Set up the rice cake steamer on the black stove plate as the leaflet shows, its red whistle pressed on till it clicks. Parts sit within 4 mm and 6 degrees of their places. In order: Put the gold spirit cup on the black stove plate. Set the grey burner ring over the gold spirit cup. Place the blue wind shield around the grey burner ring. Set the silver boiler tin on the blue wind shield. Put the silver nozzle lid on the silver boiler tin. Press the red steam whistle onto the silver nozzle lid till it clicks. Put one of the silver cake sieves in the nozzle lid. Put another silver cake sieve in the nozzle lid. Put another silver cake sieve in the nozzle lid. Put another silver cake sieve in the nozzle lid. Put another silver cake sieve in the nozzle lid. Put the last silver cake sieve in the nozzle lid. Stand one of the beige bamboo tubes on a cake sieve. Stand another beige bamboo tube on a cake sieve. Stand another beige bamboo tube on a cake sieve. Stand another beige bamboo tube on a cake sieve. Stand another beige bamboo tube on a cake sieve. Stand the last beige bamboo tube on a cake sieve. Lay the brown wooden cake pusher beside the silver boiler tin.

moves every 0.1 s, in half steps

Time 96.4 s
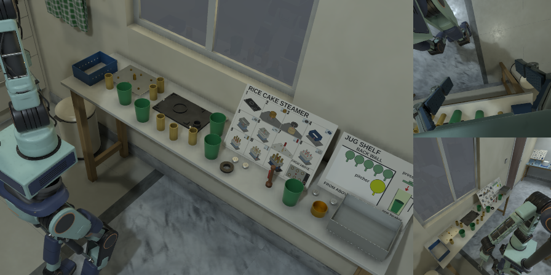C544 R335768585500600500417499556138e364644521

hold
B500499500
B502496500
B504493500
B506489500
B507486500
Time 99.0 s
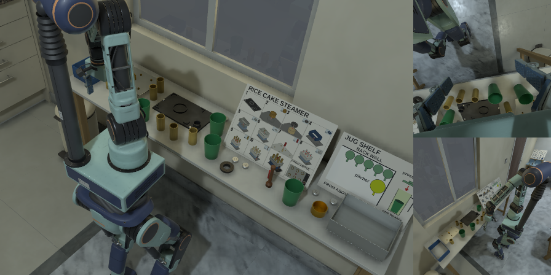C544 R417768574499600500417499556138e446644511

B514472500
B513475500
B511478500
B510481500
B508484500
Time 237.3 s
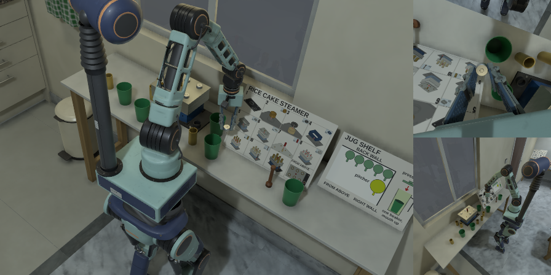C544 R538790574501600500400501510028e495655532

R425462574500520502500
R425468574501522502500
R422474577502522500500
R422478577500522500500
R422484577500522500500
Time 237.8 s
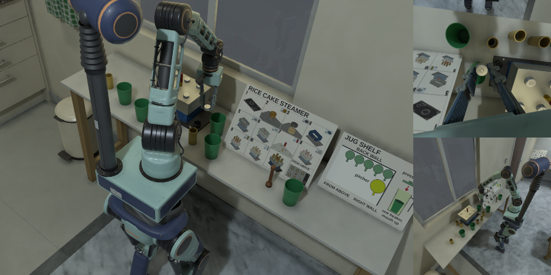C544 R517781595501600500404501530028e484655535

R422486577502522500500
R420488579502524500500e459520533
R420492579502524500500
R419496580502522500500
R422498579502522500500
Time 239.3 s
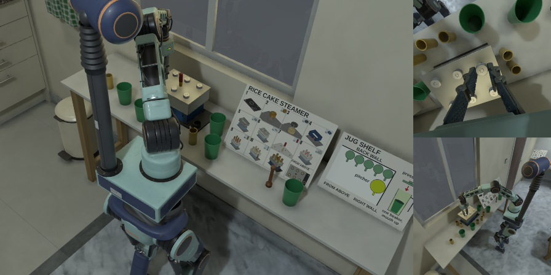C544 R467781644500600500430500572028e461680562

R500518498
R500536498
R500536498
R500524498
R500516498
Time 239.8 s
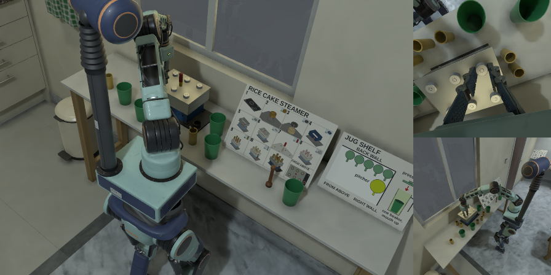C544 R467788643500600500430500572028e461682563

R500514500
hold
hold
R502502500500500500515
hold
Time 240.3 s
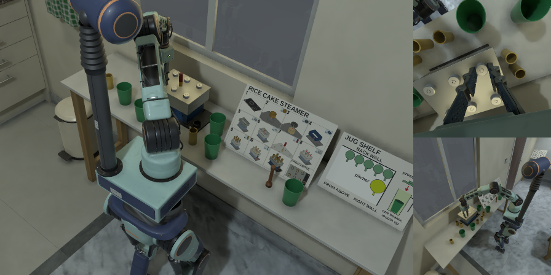C544 R468789643500600500430500572030e461682564

hold
hold
R498496500
R496480501
R489462503500500500514e488488489
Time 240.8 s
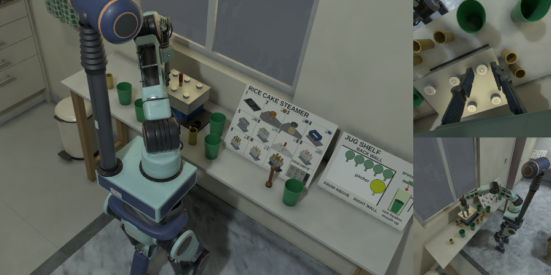C544 R467788643500600500430500572043e461682563

R467462508
R441476514
R416496522500500498500
R400514526
R401536524
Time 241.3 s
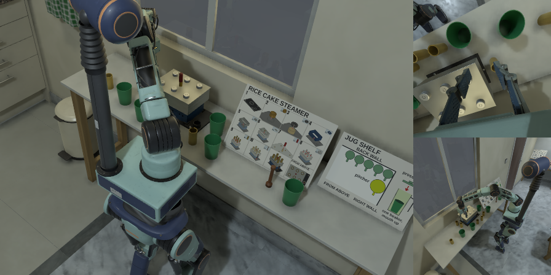C544 R450783648501600500430500572057e453686564

R416556520
R445564515
R469562509
R488538505
hold
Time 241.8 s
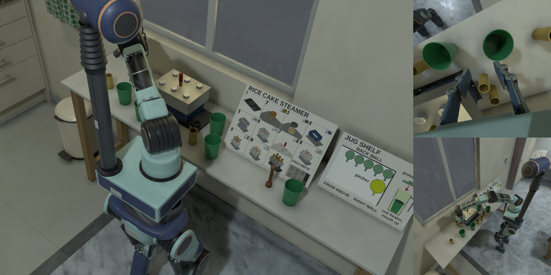C544 R436798651501600500430501572057e447699569

hold
R500500500
hold
B500503500
B501508500
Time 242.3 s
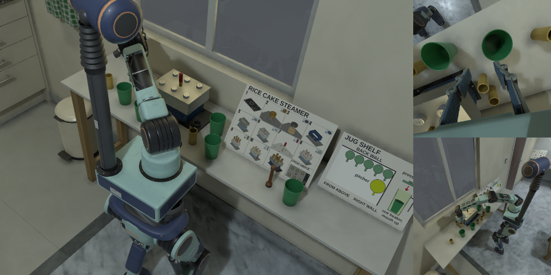C544 R436798651501600501430500572057e447698569

B501514500
B501519500
B501524501
B502528501
B502532500
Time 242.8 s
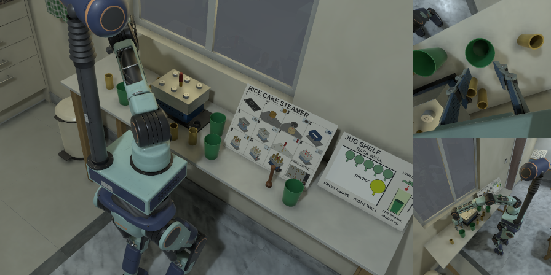C544 R426798659501600501430500572057e438698576

B502534500
B503536501
B503536501
B502535500
B502534500
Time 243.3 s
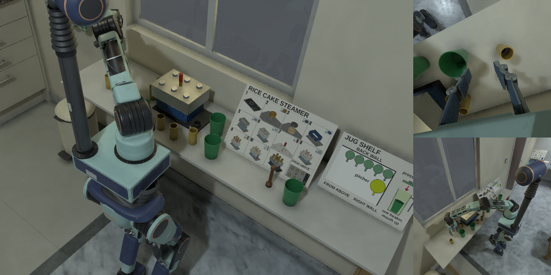C544 R410798671501600500430500572057e423698587

B502532501
B502529501
B502525500
B501520500
B501516500
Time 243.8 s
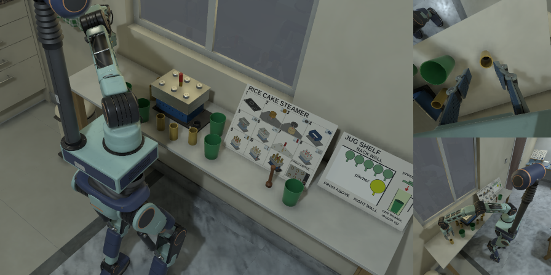C544 R399798679501600500430500571057e411698597

B501511500
hold
hold
hold
hold
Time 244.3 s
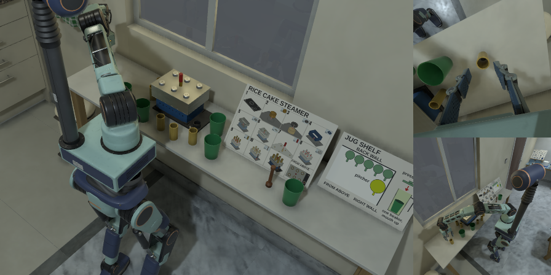C544 R398798681501600500430500571057e409698598

hold
R500524500
R500548502
R500564502
R497560503500500502500
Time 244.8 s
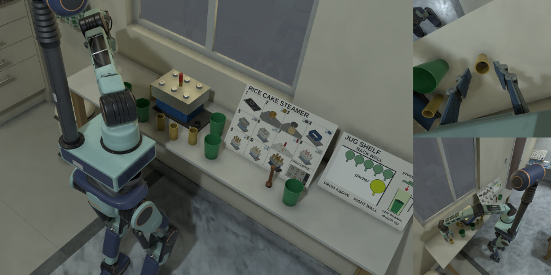C544 R397808681501600500430500571057e408703600

R498552501
R500536502
R502518500
R502506500
hold
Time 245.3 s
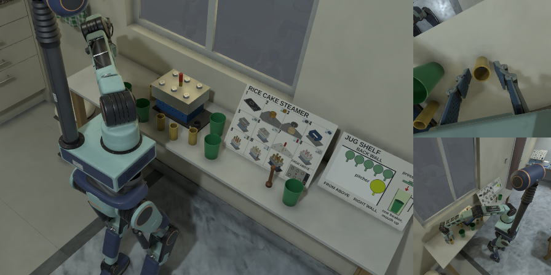C544 R397815681500600500430500571057e409708602

R500500500500500500460
R500498500500500500460
R500498500500500500460
R500500500500500500460
R500500500500500500462
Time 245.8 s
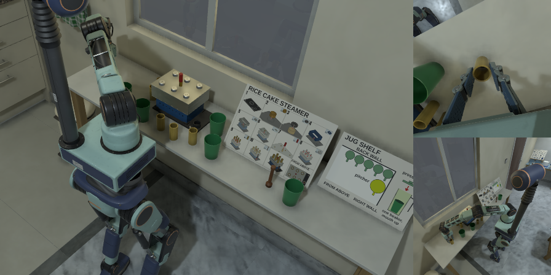C544 R397815681500600500430500571038e409708602

hold
hold
hold
R502478499
R507452498
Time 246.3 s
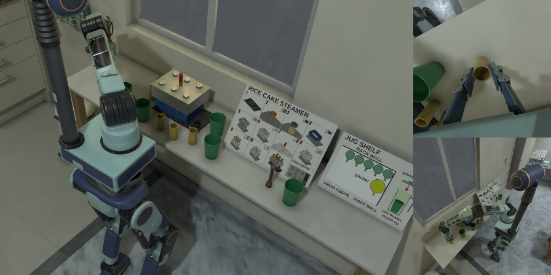C544 R398811681500600500430500571037e409707602

R525432492
R547428485500502500500
R567426480500504500500
R578432477498504500500
R583440474498504500500
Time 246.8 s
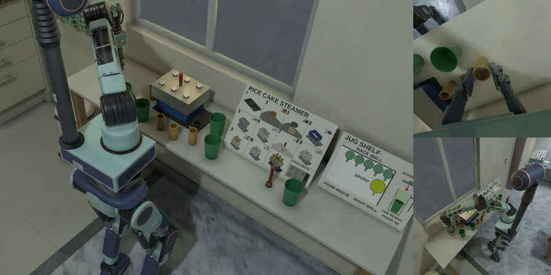C544 R413793676500600501432499573037e415689596

R587448473498504500500
R589450473498504500500
R592452472498506500500
R592456472
R592458470498504500500e530468479
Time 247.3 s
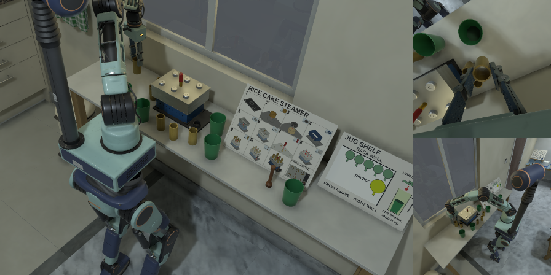C544 R438780669500600501435499576037e426676589

R594460471498504500500
R594462472499504498500
R596464473499506498500
R596466471500506500500
R596470471500504500500
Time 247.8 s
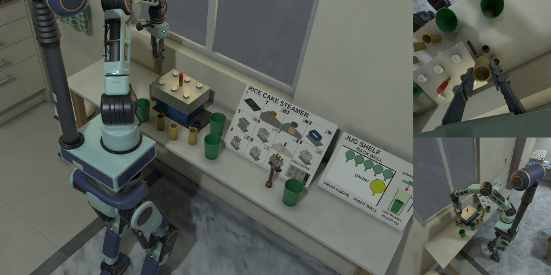C544 R464770661500600501438500579037e436669584

R599472470498504500500
R594478471498506500500
R587482475
R570496479500502500500
R552508484500502500500
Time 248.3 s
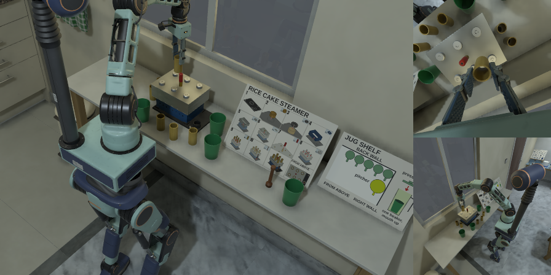C544 R487766654499600500441500581037e446667581

R527508490500502498500
R509502498
hold
R500500500
R504504499
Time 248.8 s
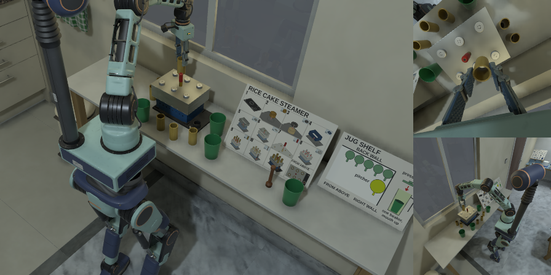C544 R489767653500600500442500581037e447667581

R522514493
R540528488
R538534487500500502500
R520534493
R507526498
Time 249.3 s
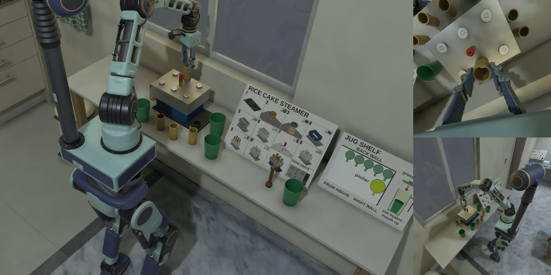C544 R496774651499600500442500581037e452670584

R502520500
R502516500
R500516500
R500510500
hold
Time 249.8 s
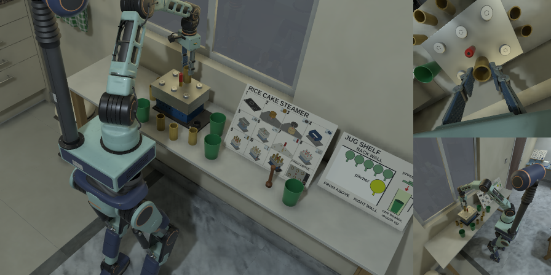C544 R496777651500600500442500581037e452671585

hold
R500506500500500500515
hold
hold
hold
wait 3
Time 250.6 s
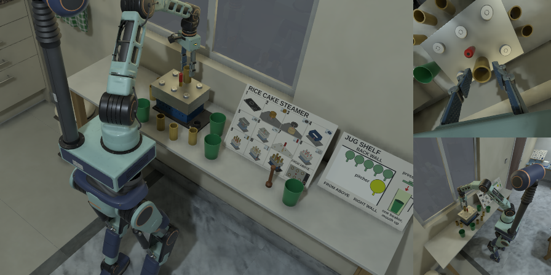C544 R496778651500600500442500581052e452671585

hold
R500486500
R500464500
R500448494
R497446481
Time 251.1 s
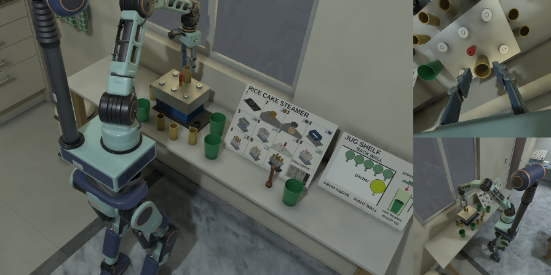C544 R496771651500600500442500581052e451668582

R494462459500500500504
R491480432e481458452
R491496407
R493510397
R499524392
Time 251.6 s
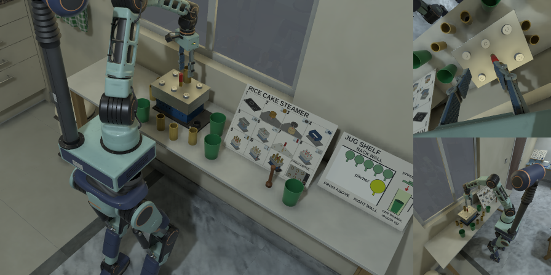C544 R495767631501600501442500581056e448657568

R502532395498500501500
R508540395
R513544402
R520552406
R526558414
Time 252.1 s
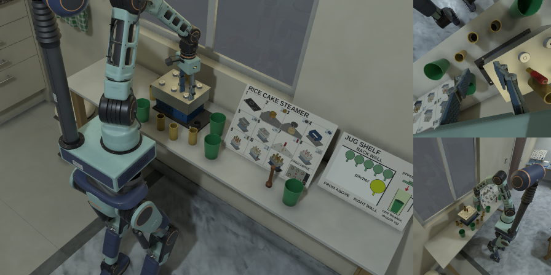C544 R497778604500600500442500581056e450651557

R531568419
R536572431
R534574447
R527568468
R515550481
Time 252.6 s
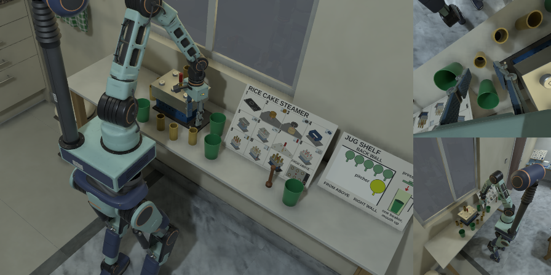C544 R506798587500600500442500581056e461656562

R506520493
hold
hold
R500520500
R498542500
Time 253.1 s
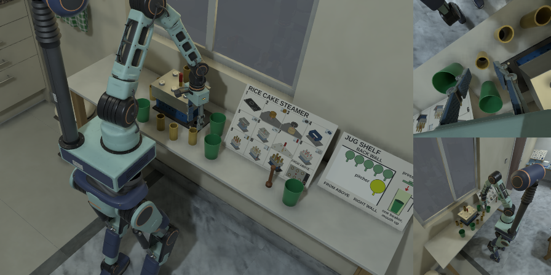C544 R507802586500600500442500581056e464658564

R494552500
R494550500502500500500
R496542499
R500530500
R500516502
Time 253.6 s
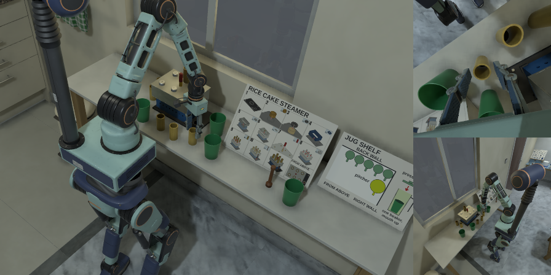C544 R506814586500600500442500581056e471665570

R500506500
hold
R500500500500500500460
R500498500500500500460
R500500500500500500460
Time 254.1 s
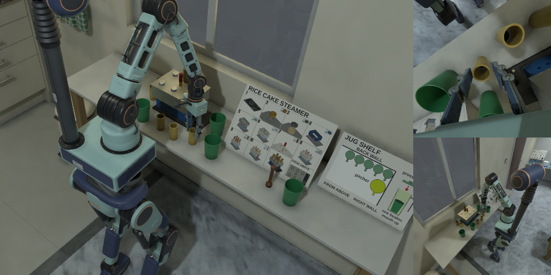C544 R506815586500600500442500581044e472665570

R500500500500500500460
R500500500500500500490
R500500500500500500490
R500500500500500500490
hold
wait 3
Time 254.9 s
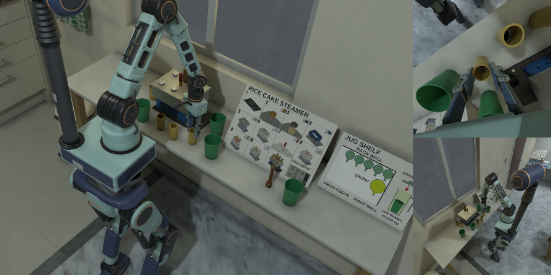C544 R506815586500600500442500581037e472665570

R500478500e479486495
R500452500
R499426506
R501414511500498500500
R503406521500496500500
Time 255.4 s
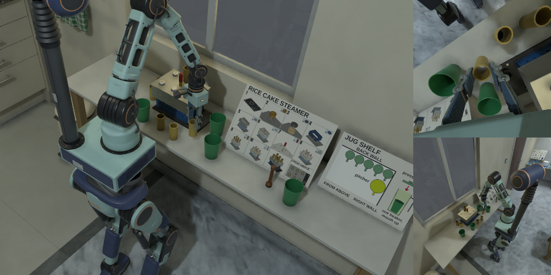C544 R506800587500600501441499581037e462657564

R502402532498494500500
R505406545498492500500
R506414557498490500500
R509422570500488500500
R509434579500486500500
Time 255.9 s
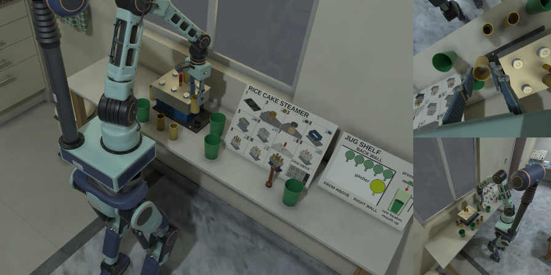C544 R507776600501600500435500576037e453652556

R510444589500484500500
R509454595500482500500
R508468597500482500500
R509482595502482500500
R508500581502486500500
